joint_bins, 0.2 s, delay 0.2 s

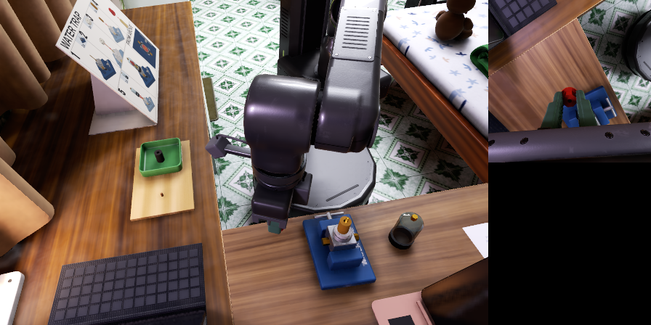R joints 43 55 44 0 81 -90, 504 -509 888, 0 0 -100, -73 69 0, 18. Torso joints 347. Camera 730 -655 1335, -61 26 -75, 45 89 -6

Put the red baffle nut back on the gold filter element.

118 121 139 128 124 57 0 128
